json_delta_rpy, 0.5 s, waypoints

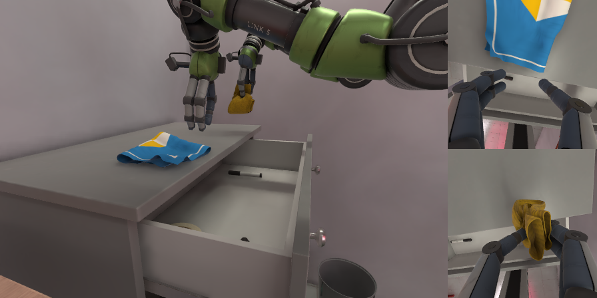R 609 -222 322, 17 0 -98, -9 -100 -2, 6, tips 0 4 143, 12 28 146, -12 27 146. L 604 115 268, 9 1 -100, 10 -100 0, 54, tips 0 36 145, 12 -35 147, -12 -35 147. Base. Camera 384 573 328, 34 -91 -24, -94 -35 -2

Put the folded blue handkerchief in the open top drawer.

{"right": {"position": {"x": 0.3, "y": -0.5, "z": -0.2}, "grip": 0.00, "thumb": {"thumb_x": 0.0, "thumb_y": 1.7, "thumb_z": -1.3}, "index": {"index_x": 0.0, "index_y": -1.8, "index_z": -0.5}, "middle": {"middle_x": 0.0, "middle_y": -2.8, "middle_z": -0.6}}, "left": {"position": {"x": 73.7, "y": -36.9, "z": -1.8}, "rotation": {"roll": -0.5, "pitch": 5.0, "yaw": -1.1}, "thumb": {"thumb_x": 0.0, "thumb_y": 0.7, "thumb_z": 0.7}, "index": {"index_x": 0.0, "index_y": -0.8, "index_z": 0.0}, "middle": {"middle_x": 0.0, "middle_y": -0.4, "middle_z": 0.0}}, "base": {"forward": 0.1, "left": 0.0, "turn_left": 0.0}}
